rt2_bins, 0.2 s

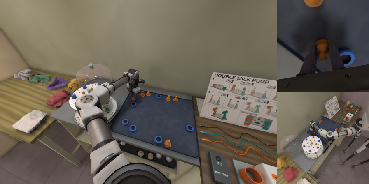R 854 18 36, 0 0 -100, -75 -66 0, 26. Base. Camera 254 -2 627, 75 -2 -66, -3 -100 0

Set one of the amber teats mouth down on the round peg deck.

0 127 135 157 128 128 128 201 128 128 128
